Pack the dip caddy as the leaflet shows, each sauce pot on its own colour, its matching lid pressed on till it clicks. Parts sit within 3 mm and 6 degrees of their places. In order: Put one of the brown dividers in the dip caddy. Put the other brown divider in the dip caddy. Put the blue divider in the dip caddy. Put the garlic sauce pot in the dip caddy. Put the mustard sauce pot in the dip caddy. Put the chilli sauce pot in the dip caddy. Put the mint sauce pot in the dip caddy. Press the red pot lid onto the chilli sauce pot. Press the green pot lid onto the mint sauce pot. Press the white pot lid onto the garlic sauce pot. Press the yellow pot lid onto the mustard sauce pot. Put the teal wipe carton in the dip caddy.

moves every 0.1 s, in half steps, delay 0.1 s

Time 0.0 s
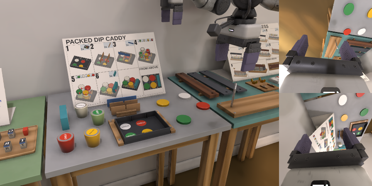C525 R536529493500600500535500406094e599510538 L569546395500600500465500594094e648503376

hold
B501500502
B504500508
B508500517
B513500526
B518500535
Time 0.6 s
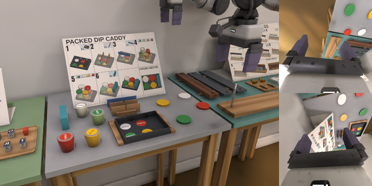C525 R535529490500600500537500407094e596510536 L569546393500600500463500593094e649503375

B522499542
B526498550
B530497557
B534496564
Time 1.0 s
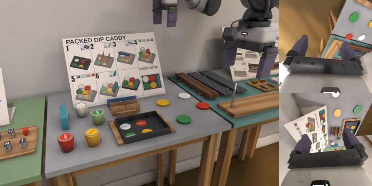C525 R526529473500600500548500412094e581510526 L571546380500600500452500588094e652503372

B538494569
B541491573
B543488578
B545485582
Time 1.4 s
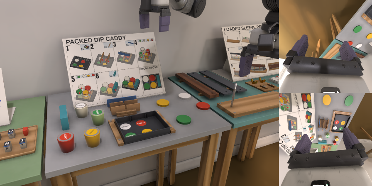C525 R513529444500600500564500423094e558510506 L576546361500600500436500577094e657503370

B545481585
B545478586
B545476587
B543473586
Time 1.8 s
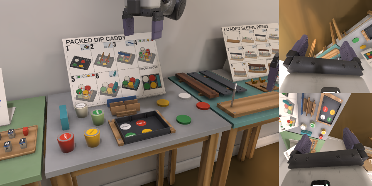C525 R503529409500600500580500441094e531510480 L584546344500600500420500559094e661503372

B540470586
B537469584
B534468581
B530468577
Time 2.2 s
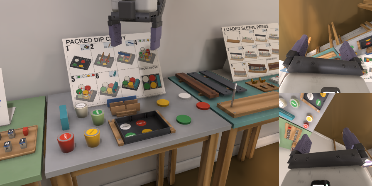C525 R499529376500600500593500462094e509510452 L593546333500600500407500538094e661503378

B526469573
B522471568
B518473562
B514476555
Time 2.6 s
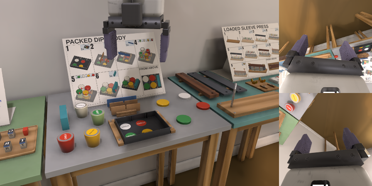C525 R502529351500600500598500483094e495510428 L603546329500600500402500517094e659503388

B511479548
B509483540
B507486532
B504489523
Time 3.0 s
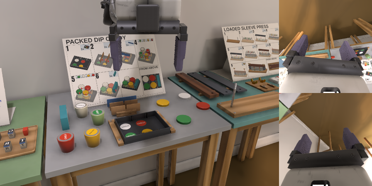C525 R506529337500600500600500497094e489510412 L610546330500600500400500503094e657503397

B502493515
hold
hold
hold
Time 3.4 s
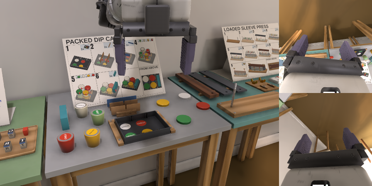C525 R508529333500600500600500502094e487510407 L612546331500600500400500498094e656503400

hold
hold
hold
R498506510500494500460
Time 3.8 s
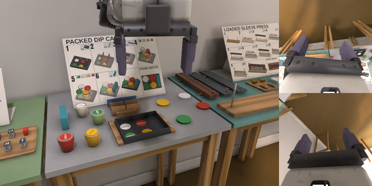C525 R508529333500600500600500502094e487510407 L612546331500600500400500498094e656503400

R496512521500488500460
R490526542500478500460
R486538558500468500500
R479552583500456500460
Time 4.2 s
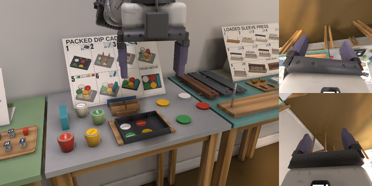C525 R507533339500600500599500513081e484510412 L612546331500600500400500498094e656503400

R479558596500446500460
R476564606500442500460
R476564604500442500466
R475566607500440500500
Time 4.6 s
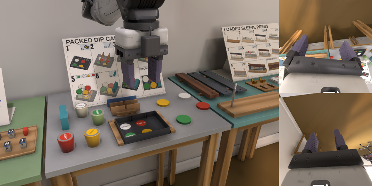C525 R502545359500600500587501549045e471507431 L612546331500600500400500498094e656503400

R475566607500440500500
R475566607502440499500
R475566607502442499500
R475564607500442500500e450448555
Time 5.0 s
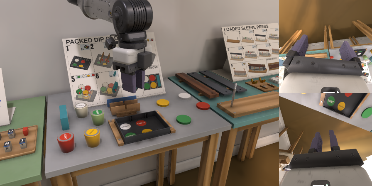C525 R497559381500600500558500581025e456497447 L612546331500600500400500498094e656503400

R475566607500442500500e456450545
R476564606500442500500e461452535
R476564604500442500500e467458525
R476564606500442500500e474466520
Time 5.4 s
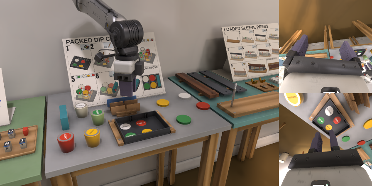C525 R492572403500600500520500598025e446487457 L612546331500600500400500498094e656503400

R477562602500444500500e480474515
R477554588502450499500e488482512
R481544572502460499500
R489530550500472500500
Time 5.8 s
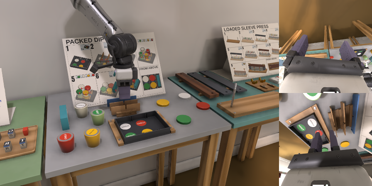C525 R487584423500600500481500598025e442481460 L612546331500600500400500498094e656503400

R494518531500482500500
R497512514
R499510503
R502510499
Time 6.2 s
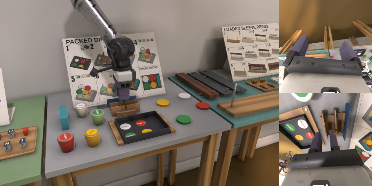C525 R486588429500600500470500596025e442481461 L612546331500600500400500498094e656503400

R502508499
hold
hold
hold
R500512500
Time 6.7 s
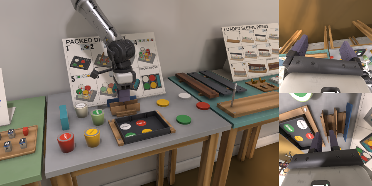C525 R486590429500600500471500596025e443482461 L612546331500600500400500498094e656503400

R500528500
R500540500
R500546500
R499542498498500501500
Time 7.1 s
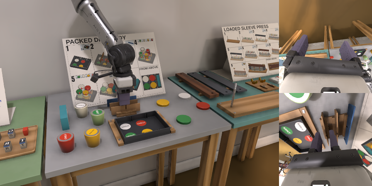C525 R486595429500600500471500596025e445485460 L612546331500600500400500498094e656503400

R502532499497500499476
R500518500
R500506500500500500500
hold
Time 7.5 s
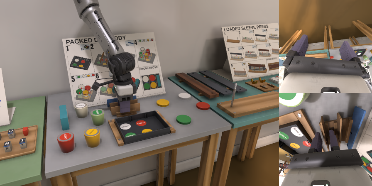C525 R486602429500600499471501596025e449489459 L612546331500600500400500498094e656503400

hold
hold
R498498501
R498488501
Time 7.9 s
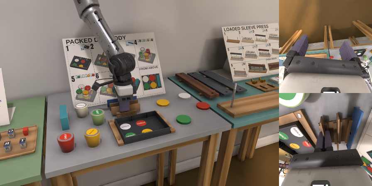C525 R486602429500600499471501596003e449489459 L612546331500600500400500498094e656503400

R500474500
R503460497500508500500
R506454489500520500500
R509468476500540500500
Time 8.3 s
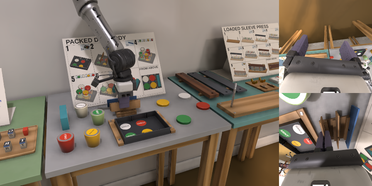C525 R486597429500600499473500596003e447486460 L612546331500600500400500498094e656503400

R517488464500560500500
R523500457500574500500
R524500455500582500500
R522500451500586500500e567534528
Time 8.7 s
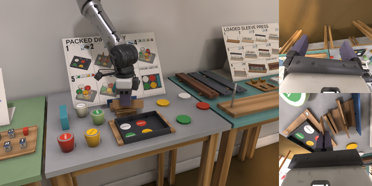C525 R489593422500600500511500599003e451488464 L612546331500600500400500498094e656503400

R522500451500586500500e575538526
R523500453500584500500
R521500454500582500500
R519500459498572501500
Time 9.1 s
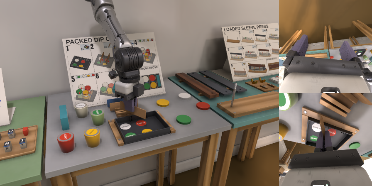C525 R494593413500600500567500574003e465495469 L612546331500600500400500498094e656504400

R517500464498558501500
R512502477500540500500
R505506487500522500500
R500508496500510500500
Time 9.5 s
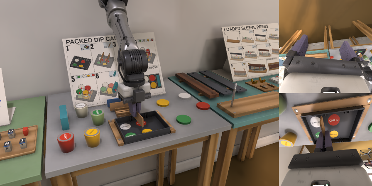C525 R497593405500600500592500540003e477500470 L612546331500600500400500498094e656504400

R499510498
R502508499
R502506499
hold
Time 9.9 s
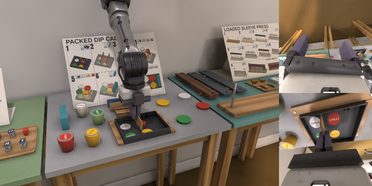C525 R497594405500600500594500535003e479502469 L612546331500600500400500498094e656504400

R500502500
hold
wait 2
R498502501
R499504503
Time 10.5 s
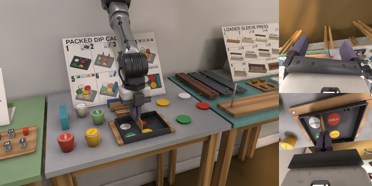C525 R498595405500600500593500536003e479502469 L612546331500600500400500498094e656504400

R500508500
R500510500
R500510500
R501510502
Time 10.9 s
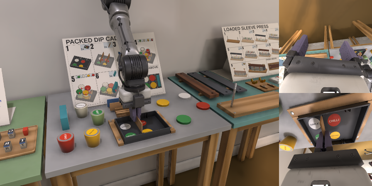C525 R497597405500600500593500536003e480502468 L612546331500600500400500498094e656504400

R500512500
R500512500
R500512500
R500512500
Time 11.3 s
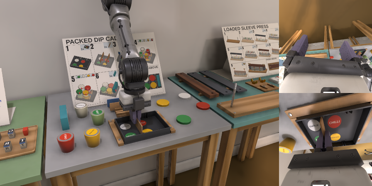C525 R498599405500600500593500536003e480503467 L612546331500600500400500498094e656504400

R499510498
R500510500
R500512500
R500512500
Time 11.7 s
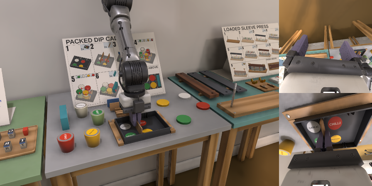C525 R498602405500600500593500536003e481503466 L612546331500600500400500498094e656504400

R500510500
R500508500
hold
R500500500
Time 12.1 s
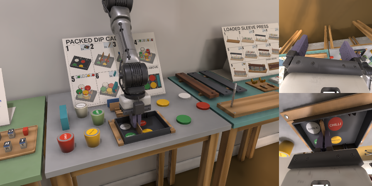C525 R498603405500600500593500536003e481504465 L612546331500600500400500498094e656503400

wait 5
R501500502500500500521
hold
hold
hold
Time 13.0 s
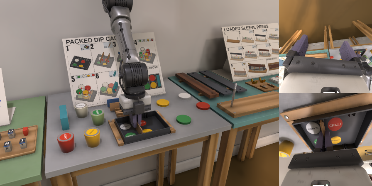C525 R498603405500600500593500536008e481504465 L612546331500600500400500498094e656504400

hold
hold
hold
R500488500
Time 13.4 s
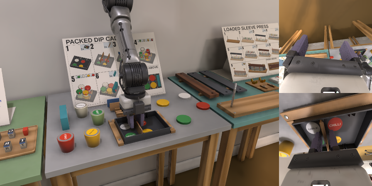C525 R498603405500600500593500536024e481504465 L612546331500600500400500498094e656504400

R498474501500498500500
R497450503500494500500
R495430509500488500500
R489436524500468500500
